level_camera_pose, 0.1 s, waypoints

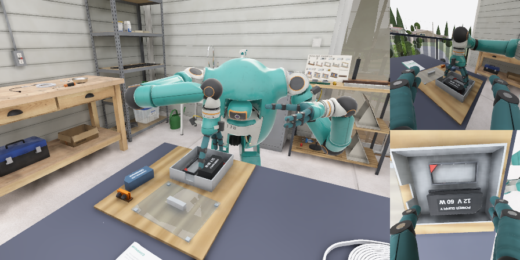R 54 375 696, 1 100 0, 48 -1 88, 126, tips 0 -75 145, 12 73 147, -12 73 147. L 279 224 703, -99 7 -10, -10 -5 99, 126, tips 0 75 145, 12 -74 147, -12 -74 147. Camera 454, 0 37 93, 100 0 0
R514594424501600500548499588126t500500500i500500500m500500500 L570556426401507490490495599126t500500500i500500500m500500500

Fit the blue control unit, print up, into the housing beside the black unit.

R506591422500599485550513586118t500508500i500492500m500492500
